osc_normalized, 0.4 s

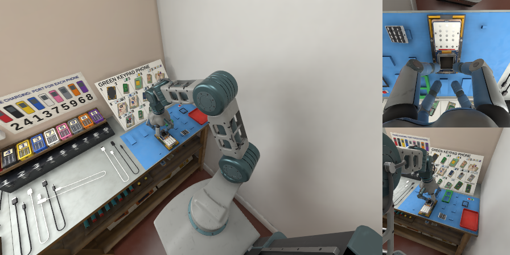R 527 -30 61, 17 3 -99, 58 80 12, 43, tips 0 -32 157, 33 0 158, 0 30 157, -29 0 157. Base. Camera 4 119 666, 54 -37 -76, -57 -82 0

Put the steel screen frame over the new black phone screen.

[0.001, 0.002, -0.053, 0.000, 0.000, 0.000, 0.49, 0.000, 0.000, 0.000, 0.000, 0.000, 0.000, 0.000, 0.000, 0.000, 0.000, 0.000, 0.000, 0.000, 0.000, 0.000]
